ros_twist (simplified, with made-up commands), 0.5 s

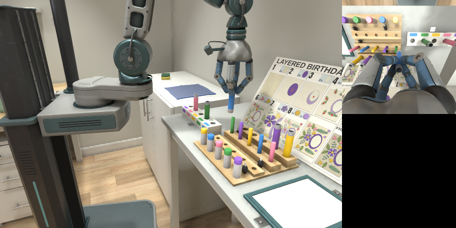R 538 -101 188, 1 -1 -100, 52 86 0, 13, tips 0 -15 158, 16 0 157, 0 17 158, -17 0 157. Base. Camera 255 -813 406, 9 92 -38, 99 -11 -3

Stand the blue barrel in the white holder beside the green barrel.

twist: {linear: {x: -0.079, y: 0.087, z: -0.069}, angular: {x: 0.00, y: 0.00, z: 0.00}}
gripper: {position: 0.000}
thumb: {thumb_x: 0.000, thumb_y: 0.000, thumb_z: 0.000}
index: {index_x: 0.000, index_y: 0.000, index_z: 0.000}
middle: {middle_x: 0.000, middle_y: 0.000, middle_z: 0.000}
ring: {ring_x: 0.000, ring_y: 0.000, ring_z: 0.000}
cmd_vel: {linear: {x: 0.000, y: 0.000}, angular: {z: 0.000}}
